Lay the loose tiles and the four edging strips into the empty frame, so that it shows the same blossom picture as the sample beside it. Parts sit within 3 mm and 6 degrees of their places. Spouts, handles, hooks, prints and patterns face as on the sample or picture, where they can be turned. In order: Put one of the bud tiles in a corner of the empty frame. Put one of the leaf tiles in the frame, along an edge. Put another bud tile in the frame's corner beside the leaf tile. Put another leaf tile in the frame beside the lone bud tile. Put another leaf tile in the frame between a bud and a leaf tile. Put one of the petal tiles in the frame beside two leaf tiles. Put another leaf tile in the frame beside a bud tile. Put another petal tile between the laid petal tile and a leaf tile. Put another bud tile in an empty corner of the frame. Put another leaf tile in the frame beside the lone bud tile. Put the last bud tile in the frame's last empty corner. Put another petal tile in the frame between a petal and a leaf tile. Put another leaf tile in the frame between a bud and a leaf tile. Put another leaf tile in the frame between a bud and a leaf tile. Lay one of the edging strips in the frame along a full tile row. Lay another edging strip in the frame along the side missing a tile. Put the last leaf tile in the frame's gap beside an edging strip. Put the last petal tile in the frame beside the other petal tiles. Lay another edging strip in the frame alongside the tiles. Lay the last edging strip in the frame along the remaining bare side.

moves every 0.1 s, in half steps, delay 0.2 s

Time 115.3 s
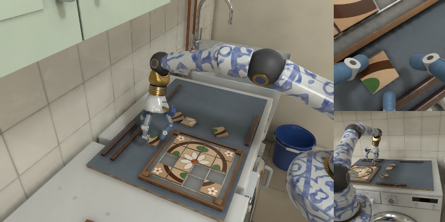C533 R490648440487595472401485494058t500463647i532518647m468518646e565572414

R496514498
R499510498t500503500i498499500m502499500
R500506500t500508500i493496500m507496500
R499504498t500501500i498499500m502499500
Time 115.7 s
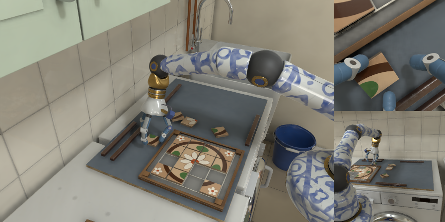C533 R490651440487595473401485495058t500463647i532518647m468518646e565573414

R500502500t500505499i493497499m506496499
Rt500506498i492496498m508496498
hold
hold
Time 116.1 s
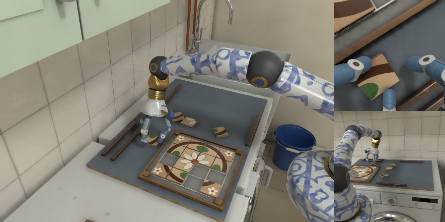C533 R490651440487595473401485495047t500468646i526515646m473516646e564573414

hold
hold
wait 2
R499502498
hold
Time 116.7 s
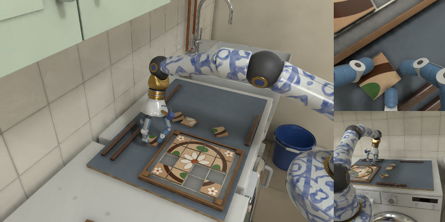C533 R490651440487595473401485495040t500470646i520512645m475517646e564573414

hold
R500496500
R500492500
R500484500
R503478498
R513472487
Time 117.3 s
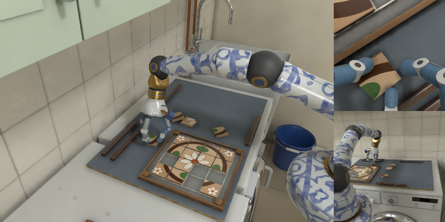C533 R490651439487595473401485495040t500469646i520512645m476517646e564573414

R530468472500502500500
R553472456500504500500
R571478440e543412436
R581488430499504498500
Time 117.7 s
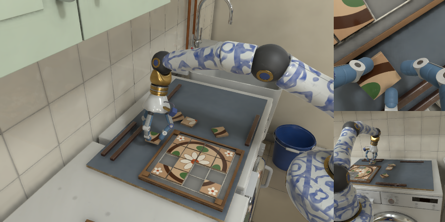C533 R492645437487595473401485496040t500469646i520512645m476517646e567566410

R586496426
R588498425499504498500
R587498424499504498500
R589500423501504497500
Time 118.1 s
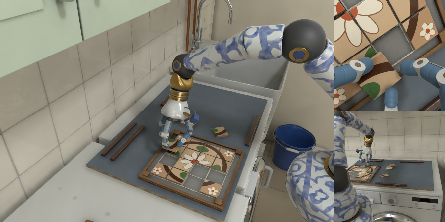C533 R509643422485595473401484499040t500469646i520512645m476517646e578547398

R586500426500504496500
R578504432498504497500e559460474
R570510439e549470477
R552516454499502498500
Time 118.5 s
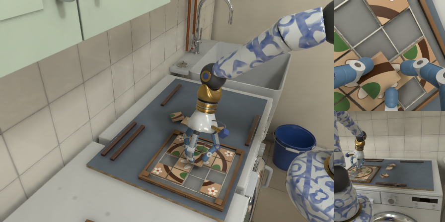C533 R527643406485595473401485502040t500469646i520512645m476517646e593534390

R534518472
R516512488
hold
hold
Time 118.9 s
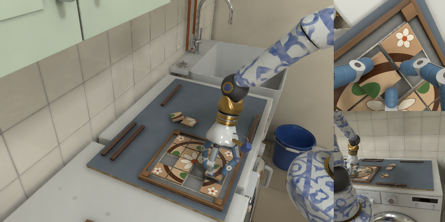C533 R539646396484595473401485504040t500469646i520512645m476517646e600530387

hold
R497506499
R496512498502498499500
R496512498
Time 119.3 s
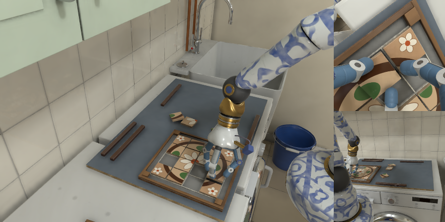C533 R539647395485595472401485504040t500469646i520512645m476517646e600529387

R497510499500498500500
R498506501
R500504500
Rt500502500i503501501m501496499
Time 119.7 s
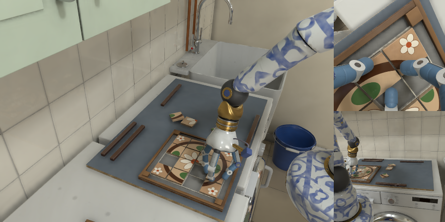C533 R539649395486595473401486503040t500469646i520512645m476517646e598531387

Rt500497500i508504501m496499500
Rt500494501i511506502m493501500
Rt500494501m493501500
Rt500493502m494502501
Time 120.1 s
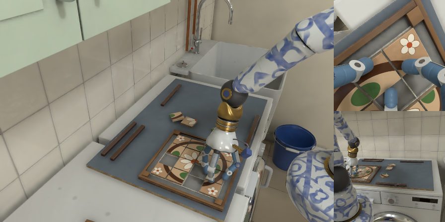C533 R539649395486595472401486503044t500469646i524514646m474517646e598531387

Rt500495501m497501500
Rm499500500
Rt500500499
Rt500502499
hold
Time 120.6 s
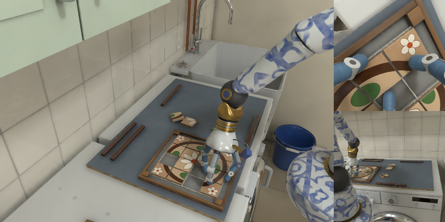C533 R539650395486595473401486503057t500462646i531518647m468518646e598531387

Rt500501500
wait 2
R500494500
R500486500
R501478502
R500472504500502500500
R504468521500508500500
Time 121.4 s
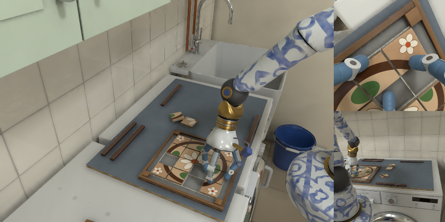C533 R539648395486595472401486503057t500463646i531518647m468518646e599530387

R508470544500518500500
R513476576500530500500
R519482601500540500500
R523488619502546499500
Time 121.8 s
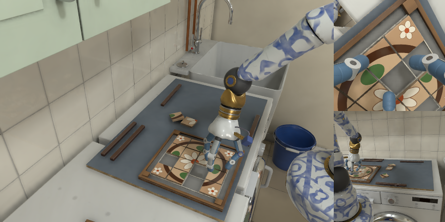C533 R540642401483595474402486512057t500463646i531518647m468518646e603528389

R525496625502548499500e495502522
R522500625502548499500
R523504626502550499500
R522512618503548501500
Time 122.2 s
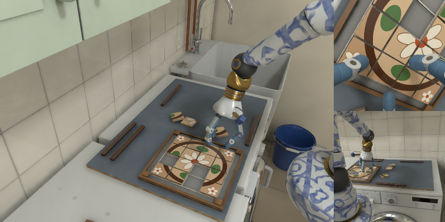C533 R545640426476595481411486544057t500463646i531518647m468518646e605527394

R520524602503540501500
R514538573502530499500
R510546548502520499500
R505532523
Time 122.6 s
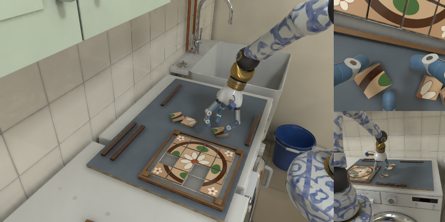C533 R549643450471595490429486569057t500463646i531518647m468518646e600530401

hold
hold
hold
R500500500
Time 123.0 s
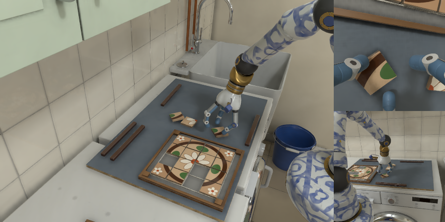C533 R550649454471595493434486574057t500463646i531518647m468518646e595534405

hold
R502504499
R502510499e492506498
R502512499500498500500
R500512500
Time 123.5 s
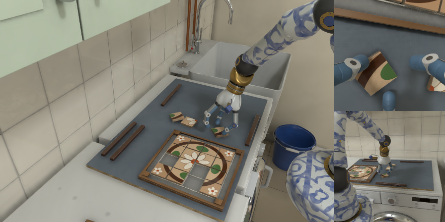C533 R550649454471595493434485574057t500463646i531518647m468518646e595534405

R501510502t500505500i495498500m505498500
Rt500511500m510495500
R500502500i495497500
Rt500505500i496497500m504497500
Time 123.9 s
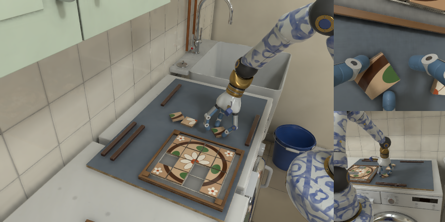C533 R551652454471595492433486573053t500465646i529517647m470517646e593535406

Rt500501500i496497500m500499500
Rt500504499i497498499m505496498
Rt500507498i494497498m508494497
hold
hold
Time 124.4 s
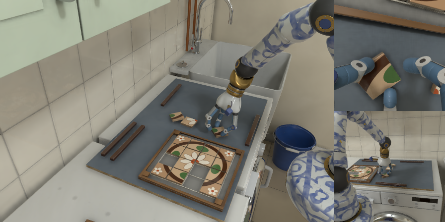C533 R551651454471595492433486573043t500470647i524514647m473517647e593535406

R497498499
R497492499
R500484500
R501478497
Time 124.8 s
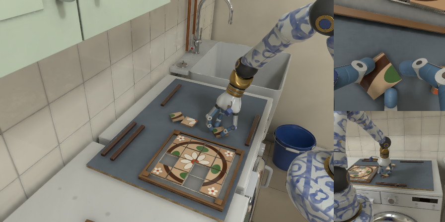C533 R551651454471595492433486573039t500471647i519511645m475518647e593535406

R491472482501506502500
R482468462500514500500
R469472434500522500500
R459480413498530501500
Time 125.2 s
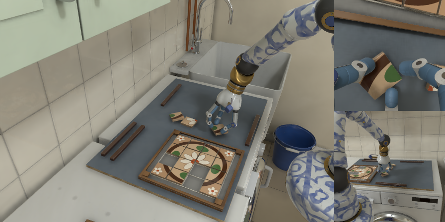C533 R550647453470595493435485574038t500471647i519511645m475518647e596533403

R452490398498534501500e517490431
R450496395498536501500e508498425
R448498391498536501500e503504421
R451498392498536501500
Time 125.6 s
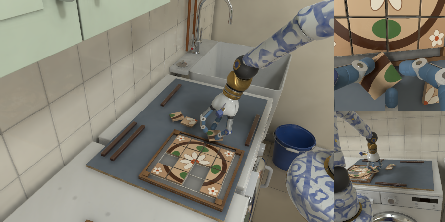C533 R542643436470595499451485586038t500471647i519511645m475518647e601529391

R450500390498536501500
R449500393498536501500
R453504400499534503500
R458510411499530503500e494548405
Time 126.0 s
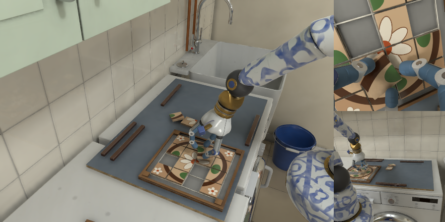C533 R530643414470595507475486596038t500471647i519511645m475518647e601532373

R470514436498522501500e492544430
R481516458500514500500e493530458
R491510482500508500500
R497502495498502501500
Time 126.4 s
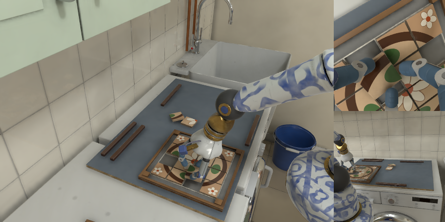C533 R521645396472595513497485599038t500471647i519511645m475518647e599541354

R500500500
hold
R500502500
R502508499502502499500
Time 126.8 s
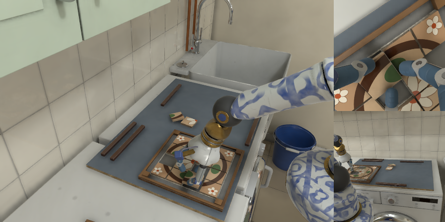C533 R520646393472595514500486599038t500471647i519511645m475518647e599543352

R503514501
R503514501
R501510502
R500506500
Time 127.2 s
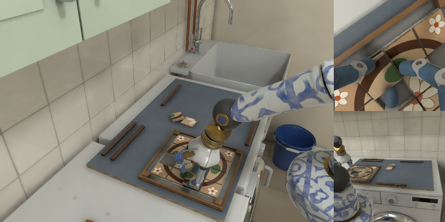C533 R520648393472595515501485599038t500471647i519511645m475518647e598544351

R500504500t500506498
R500502500t500503498i503501500m503494498
Rt500497499i508505501m498498499
Rt500493500i512507502m494500500
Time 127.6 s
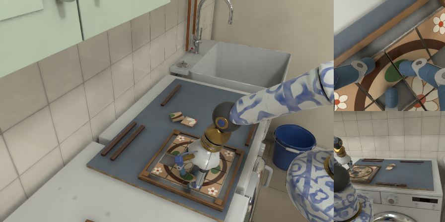C533 R520649393472595515501485599038t500471647i519511645m475518647e597544352

Rt500493500m493501500
Rt500494501m493501500
Rm496501500
Rt500499500m499500500
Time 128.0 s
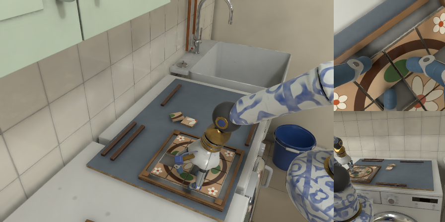C533 R520649393472595515501485599052t500466646i529517646m471518646e597544352

hold
Rt500501500
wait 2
R500494500
R500488500
R500478500
R498470504t500503500i497498500m502499500
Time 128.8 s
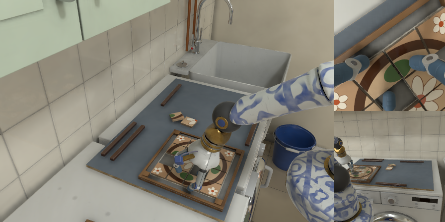C533 R520649393472595515501485599056t500464647i531518647m468518646e597544352

R485468514t500509500i493495500m507496500
R465470531503500501500t500506500i496497500m505498500
R439476554505500504500t500504499i494497499m506497499
R420482572504498507500t500502500i498499500m501499500
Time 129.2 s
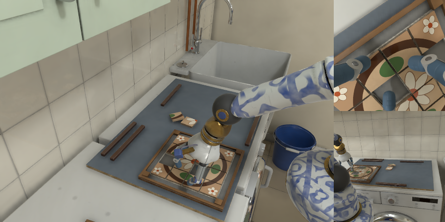C533 R519644394472595514501485599051t500467647i529517647m470517646e599542352

R407490582502498508500t500504500i496498500m504498500e427536542
R403496587503498510500
R401500588505498509500m504498500
R400500589505498509500t500503499i496498499m503498499
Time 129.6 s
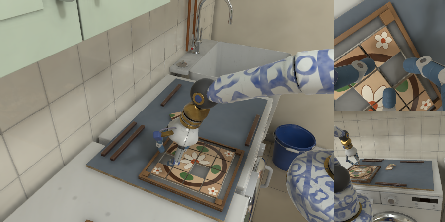C533 R503639408469594517501482598040t500472647i524514647m474515646e587548359

R400502589503496510500t500501500i499499500m501499500
R403502587505496511500
R409510581505498511500e445572575
R419522570503498510500e454578575
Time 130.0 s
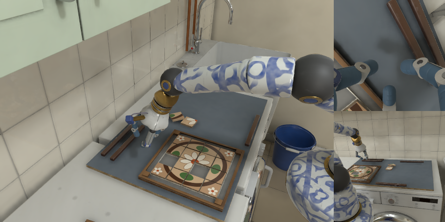C533 R482639428465591520500479598033t500476646i521512646m478513646e571560373

R438536552502498508500e466570563
R460542534
R481530514
R493512504
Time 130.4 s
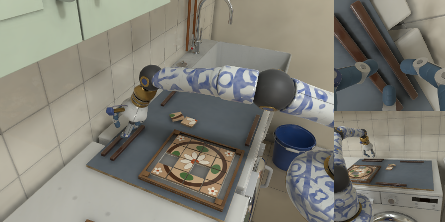C533 R466644443460589522500476597033t500475646i521512647m478513646e561576389

hold
hold
R500510500499500503500
R502518499
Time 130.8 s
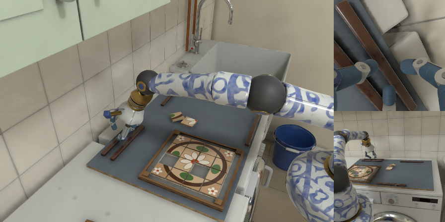C533 R463647445459588522500476597033t500475646i521512647m478513646e559580392

R502518499
R500514500
R500510500
R502506499
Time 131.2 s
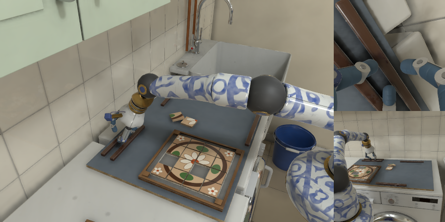C533 R463650445458588522500476597033t500475646i521512647m478513646e559580391

R508502498
R516500492
R527500486
R535500481m499499501
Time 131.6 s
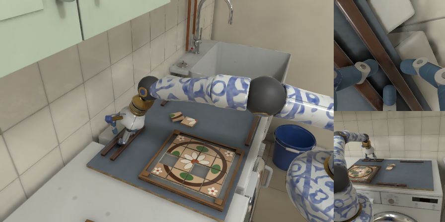C533 R464652444458588522500476597033t500475646i521512647m479513646e559580391

R541500480t500499500
R544500480m498499501
R543500478
R538500482m497499500
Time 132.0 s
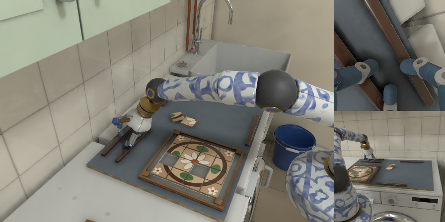C533 R471652441457588521500476597032t500476646i521512647m480513647e562572385

R527500486e511482479
R516500492
R508502498
Rm498499501
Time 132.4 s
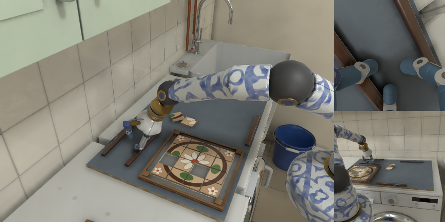C533 R478652437457588521500477597033t500475646i521512647m479513646e566565380

hold
Rm497499501
R502500499t500499501
R500496500
R500490500
R500482500
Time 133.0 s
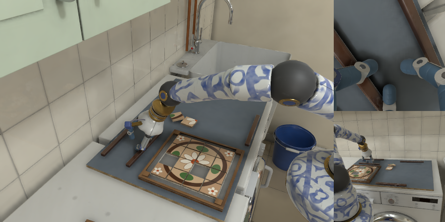C533 R479652436458588521500477597033t500475646i521512647m479512647e567565379

R500476500500502500500t500499499i502501500m500502499
R502464499498512497500
R503456498493524492500
R508460493489540486500
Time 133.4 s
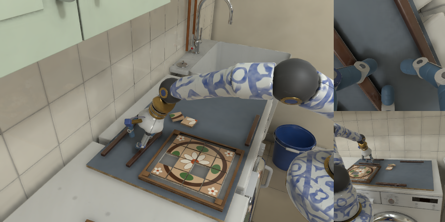C533 R479649436458588521501477597035t500474647i522512647m476512647e567564378

R509472492484552482500
R509486492480562479500
R513496494476566480500
R514500496472566482500
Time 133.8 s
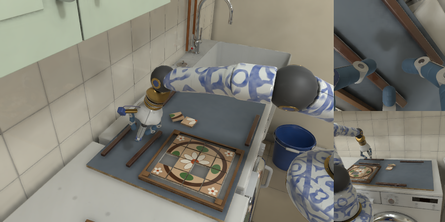C533 R481641435472593524525483595037t500473646i523513647m477513646e566567376

R513500494471566487500
R513504494471562492500
R511508495475554494500
R509508499481540495500
